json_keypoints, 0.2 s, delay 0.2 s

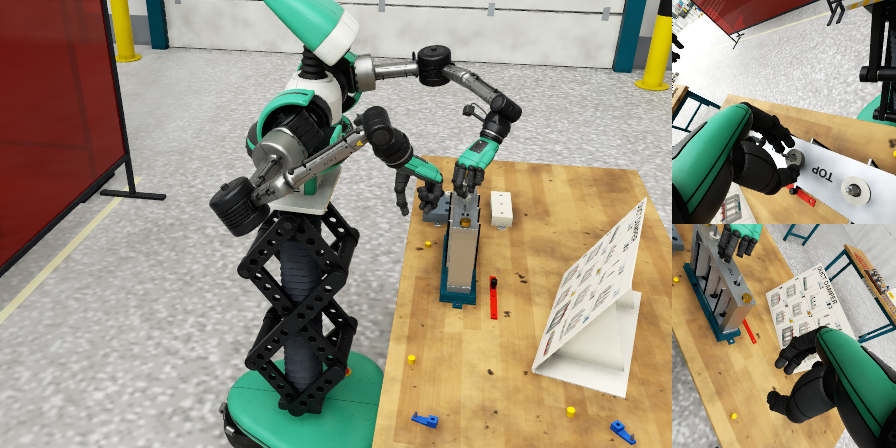R 313 -428 352, -2 -1 -100, 82 57 -2, 29, tips 16 25 124, 24 69 125, 7 69 125, -10 40 66, -21 39 59. L 422 -82 233, 1 -1 -100, 64 77 0, 20, tips 15 -29 124, 24 -63 126, 6 -64 126, -10 -40 66, -21 -39 60. Base. Camera 374 -1695 1012, -15 86 -49, 98 18 0
{"right": {"points": [315.2, -426.8, 472.2, 293.0, -441.9, 352.7, 333.5, -413.8, 351.8], "thumb": [15.7, 24.5, 123.9], "index": [23.5, 68.8, 125.1], "middle": [6.6, 68.9, 125.3], "ring": [-10.1, 40.5, 66.0], "little": [-21.4, 39.3, 59.4]}, "left": {"points": [421.2, -80.5, 353.2, 434.9, -66.2, 233.2, 409.2, -97.3, 233.3], "thumb": [15.4, -28.6, 124.5], "index": [23.9, -63.3, 125.8], "middle": [6.3, -64.5, 125.5], "ring": [-9.8, -40.0, 66.1], "little": [-21.5, -39.0, 59.8]}, "base": [0.0, 0.0, 0.000]}

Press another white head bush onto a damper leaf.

{"right": {"points": [315.3, -426.7, 472.6, 293.1, -441.9, 353.1, 333.7, -413.7, 352.2], "thumb": [15.6, 24.5, 123.9], "index": [23.1, 68.6, 124.9], "ring": [-10.2, 40.4, 65.2], "little": [-21.2, 39.4, 59.4]}, "left": {"points": [422.0, -79.4, 354.0, 430.8, -71.1, 234.0, 414.9, -90.2, 234.1], "thumb": [15.0, -36.2, 124.5], "index": [23.9, -55.9, 125.8], "middle": [6.3, -55.6, 125.6], "ring": [-9.8, -40.1, 65.6], "little": [-21.3, -39.0, 59.9]}}
